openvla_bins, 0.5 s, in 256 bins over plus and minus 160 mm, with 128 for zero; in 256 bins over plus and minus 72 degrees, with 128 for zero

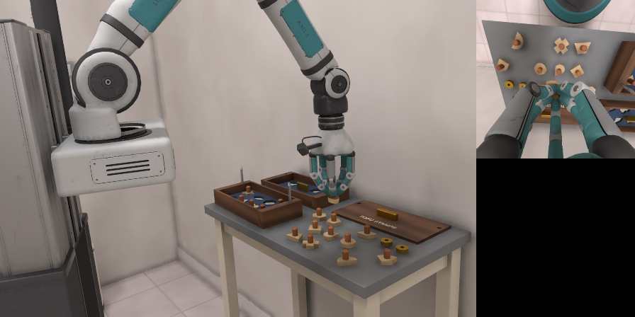R 230 73 1021, 8 97 23, 28 -25 93, 9, tips 0 -12 147, 13 -4 146, 7 10 147, -7 10 146, -11 -4 147. Base. Camera 463, -8 -97 -24

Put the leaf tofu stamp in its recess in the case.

78 101 204 127 112 124 0 128 128 128 128 128 128 128 128 128 128 128 128 128 128 128 128 128 128
